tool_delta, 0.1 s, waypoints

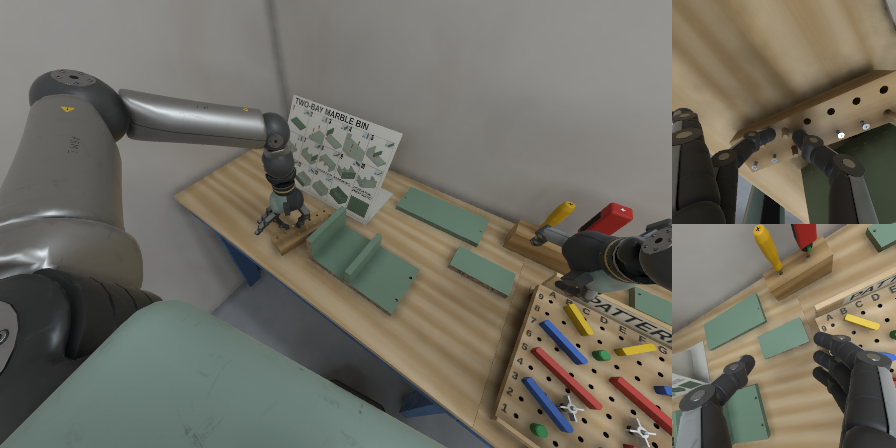R 418 405 246, 24 83 51, 57 30 -76, 67, tips 0 -43 144, 23 42 146, 0 42 147, -23 41 146. L -135 587 482, 0 100 0, 99 0 15, 18, tips 0 19 145, 23 -98 133, 0 -17 147, -23 -103 129. Base. Camera 638, 0 77 64, 100 0 0

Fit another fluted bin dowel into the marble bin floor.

R501500500501499500501t500500500i500501500m500501500r500500500 L500500502500499501501t500501501i500496496m500499500r500500500 B500501500
